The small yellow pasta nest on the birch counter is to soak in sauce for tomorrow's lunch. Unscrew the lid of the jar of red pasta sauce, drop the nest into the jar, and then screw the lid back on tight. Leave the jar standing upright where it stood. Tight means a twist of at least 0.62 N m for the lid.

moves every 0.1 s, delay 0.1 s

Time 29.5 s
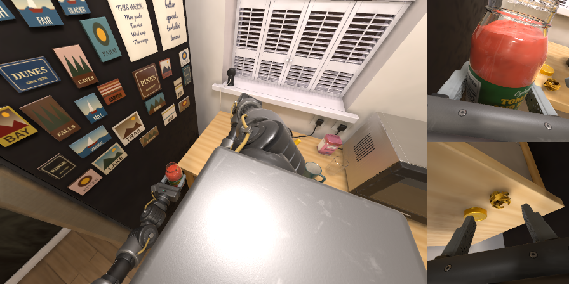C547 R500669352478578559407501464071e534586382 L453664348525513596597500474074e426623227

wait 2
R500500499
hold
R500501499
hold
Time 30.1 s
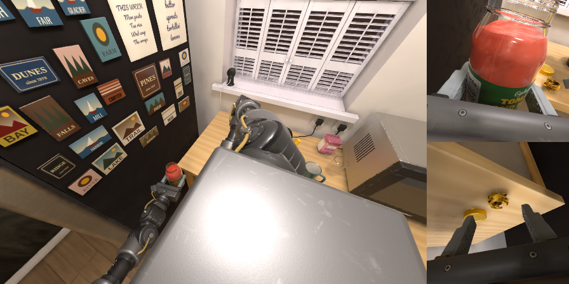C547 R500669352478577560406500465071e533588382 L452664348525512596597500474074e426623227

hold
hold
R499502502500500500496
R498506505500500500486
R496512509
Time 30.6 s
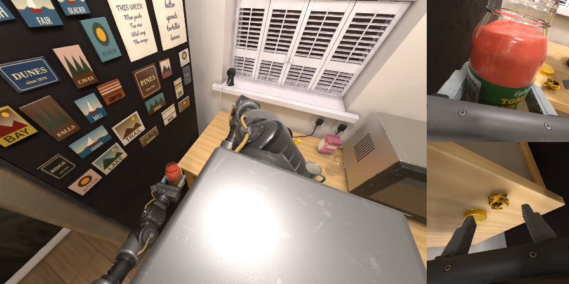C547 R500669352478577560406500465069e533588382 L452664348525512596597500474074e426623227

R495517512500500500493
R493520515
R493520515
R495516511
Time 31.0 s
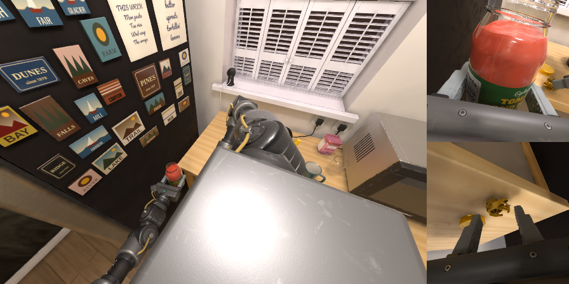C547 R497677358478577560406500465050e527589382 L452664348525513596597500474074e426623227

R497510507
R499505503
hold
hold
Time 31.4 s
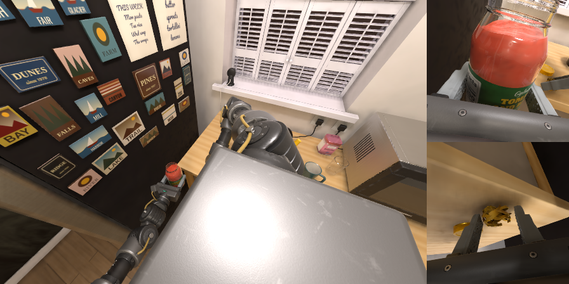C547 R496681361478577560406500465050e523590381 L452664348525512596597500474074e426623227

R501499499
hold
hold
hold
R501499499
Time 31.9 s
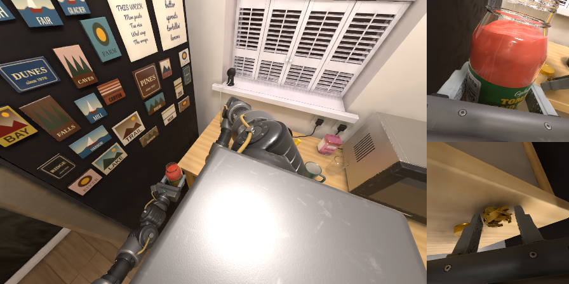C547 R496680361478577560406500465050e523590381 L452664348525512596597500474074e426623227

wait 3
R500499499500500500497
R500499499500500500496
hold
R500499500500500500497
hold
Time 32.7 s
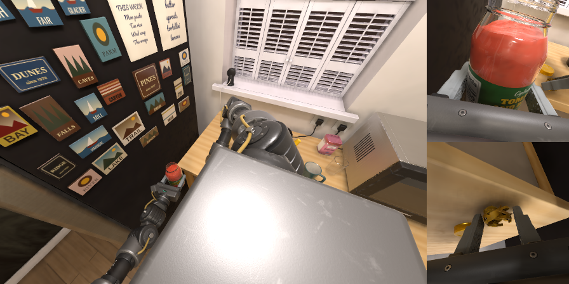C547 R496680361478577560406500465046e524590381 L452664348525512596597500474074e426623227

R500500499500500500497
R501500499
R501500499500500500497
hold
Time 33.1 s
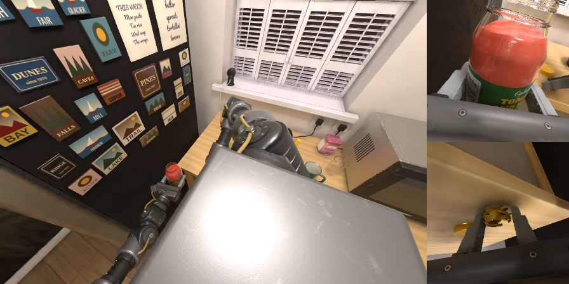C547 R496680361478577560406500465039e523590382 L452664348525512596597500474074e426623227

hold
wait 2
R500495499
R499489499500499499500
R495480499499495498500
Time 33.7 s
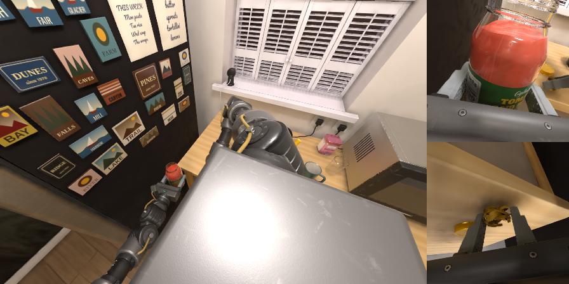C547 R496679361478577559406500465038e524590382 L453664348525512596597500474074e426623227

R490474499497489496500
R481466498494482494500
R476463498493475491500e524460509
R473465497493472492500e534464504
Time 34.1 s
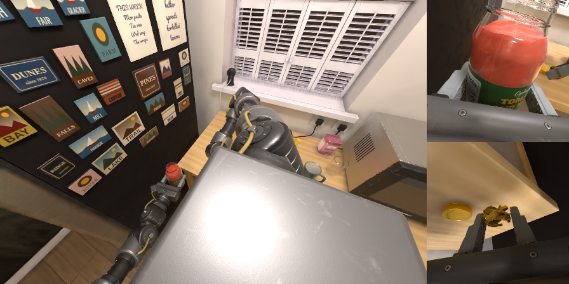C547 R491669360474582551414504450038e531582384 L452664348525512596597500474074e426623227

R474471497494472493500e532474502
R474473497494472495500e524476500
R470469497494467495500
R464465496493460496500
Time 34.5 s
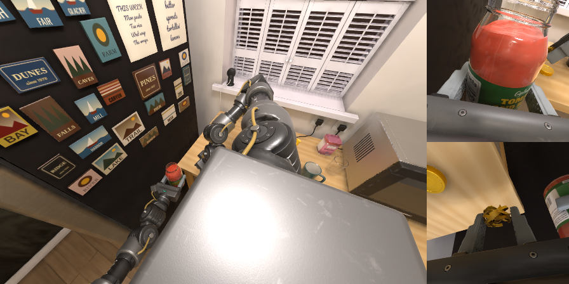C547 R481658360466588532439506421038e541570386 L452664348525512596597500474074e426623227

R461461495494456498500
R461460495494455501500
R461458496495454504500
R462458496495455507500
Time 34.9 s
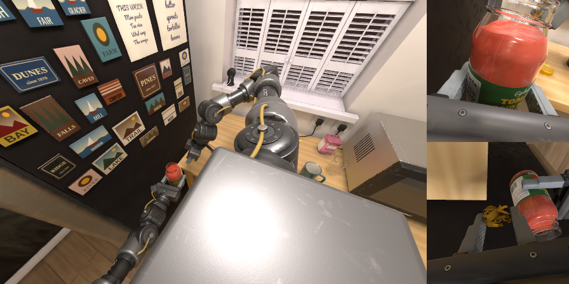C547 R465641358457590498502498400038e548560386 L452664348525512596597500474074e426623227

R465462491496458510500
R468468485496462511500
R474477477497469511500
R482488472498477509500
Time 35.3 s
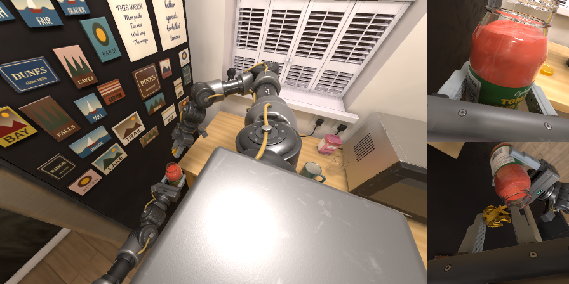C547 R453629354454584472547497412038e546558386 L452664348525513596597500474074e426623227

R490502469499486506500
R496512472499493503500
R500518479
R501518488500499501500
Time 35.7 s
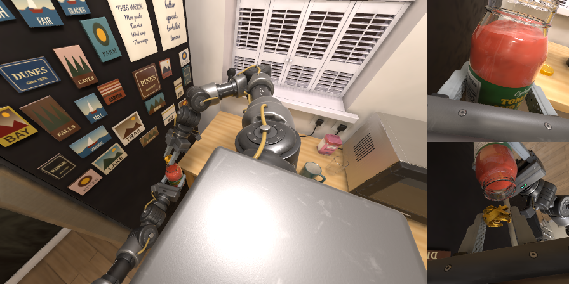C547 R449630344454580463562500422038e540560387 L452664348525512596597500474074e426623227

R501515495
R500510498
R500505499
hold
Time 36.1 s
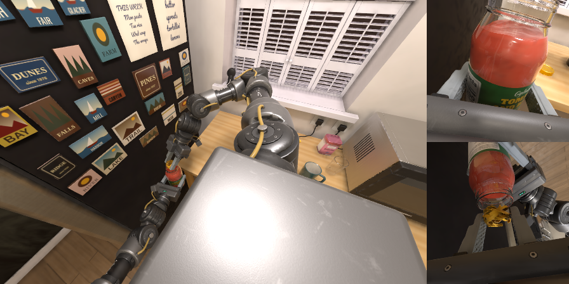C547 R449636342453580463562500422038e539563387 L452664348525513596597500474074e426623227

hold
hold
R501499499500500500518
hold
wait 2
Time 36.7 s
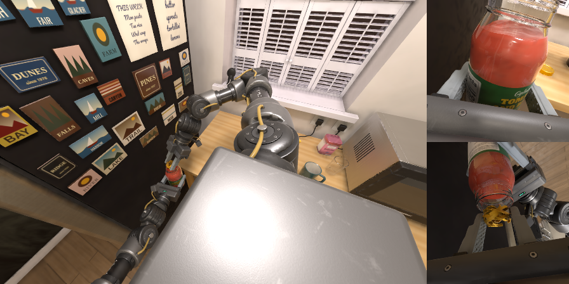C547 R450636342453580463562500422040e539563387 L452664348525513596597500474074e426623227

hold
hold
hold
hold
R500496500
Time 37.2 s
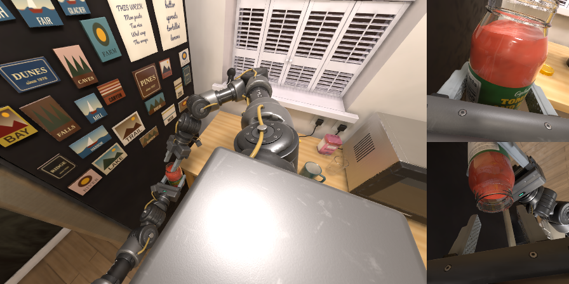C547 R450636342453580463562500422056e539563387 L452664348525513596597500474074e426623227

R502492500500500500506
R507488503501500499500
R514487508503500497517
R524487515504500495500
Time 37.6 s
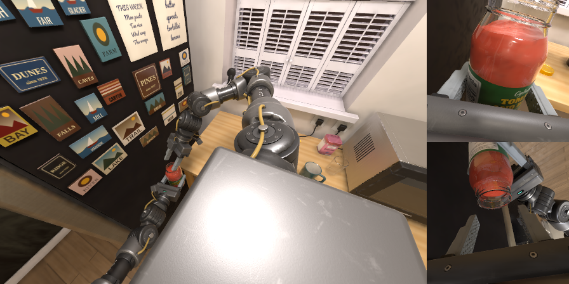C547 R452632343454581464562500422073e541561387 L452664348525512596597500474074e426623227

R533490520505499494512
R541499526507499492500
R546510528509498490505
R547521529510498489500
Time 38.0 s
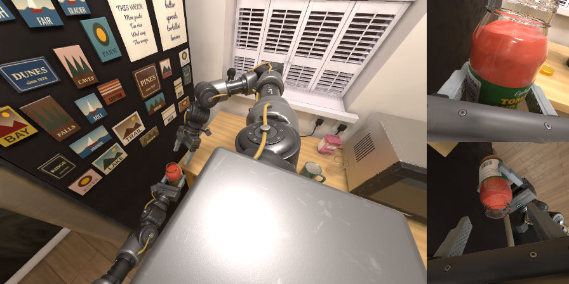C547 R467632353463588471563501423090e551557385 L452664348525512596597500474074e426623227

R545530529509498489500
R544538528509499489500
R543543527509499489500
R541545525510499489500
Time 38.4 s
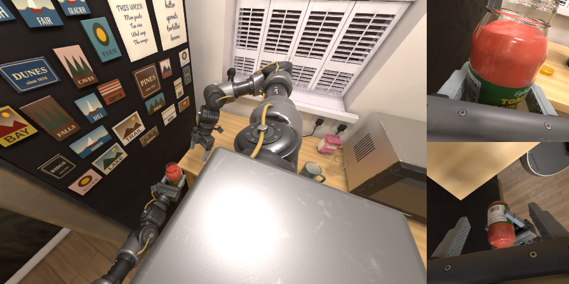C547 R482643363475595480565501424090e556557383 L452664348525513596597500474074e426623227

R540545525510498489500
R539544525509498489500
R537542524509499489500
R533536520508499491500
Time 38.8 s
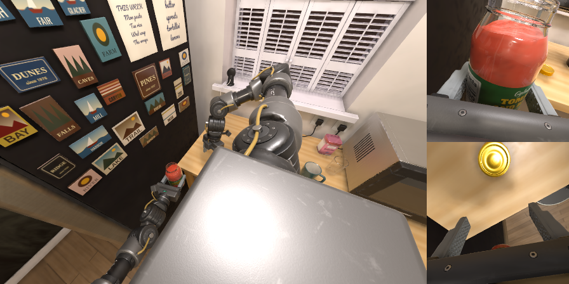C547 R497661373490599491567500426090e556559383 L452664348525513596597500474074e426623227

R528530517507499493500
R520521512505499495500
R513513507503500496500
R506505503
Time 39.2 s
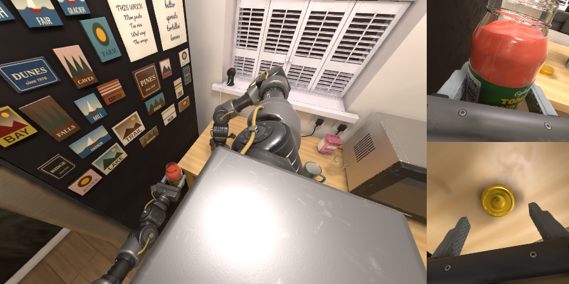C547 R507672380499600499568500427090e554562383 L452664348525513596597500474074e426623227

hold
hold
hold
R500502499
R500505499500500500493
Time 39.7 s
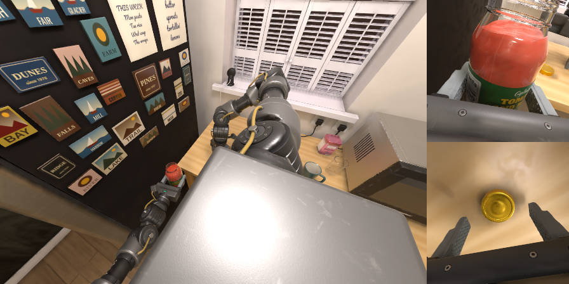C547 R508673380500600500568500426090e554563383 L452664348525513596597500474074e426623227

R500510499
R500514499500500500485
R500517499e490505503
R501516499501500500497e490506502
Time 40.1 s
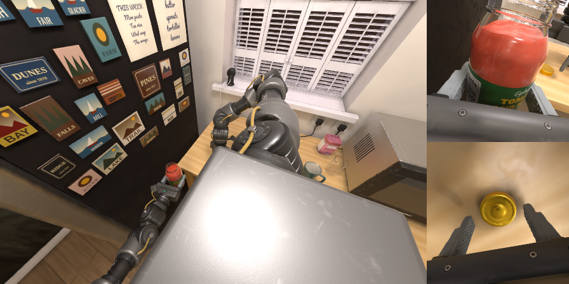C547 R508678380500600500568500426075e553564384 L452664348525513596597500474074e426623227

R499511499
R500508498
hold
R501501499
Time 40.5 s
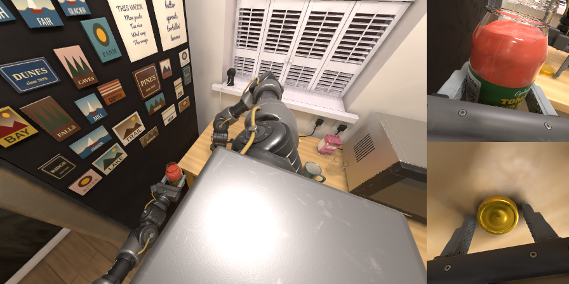C547 R508682380500600500568500426072e549567384 L452664348525513596597500474074e426623227

hold
R501499499500500500460
R500499499500500500460
R500499499500500500460
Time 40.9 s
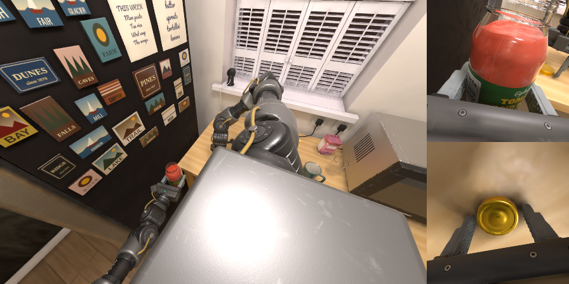C547 R508683380500600500568500426072e549567384 L452664348525513596597500474074e426623227

R500499499500500500460
R500499499500500500490
R500499499500500500490
R500500499500500500490
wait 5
R501494500
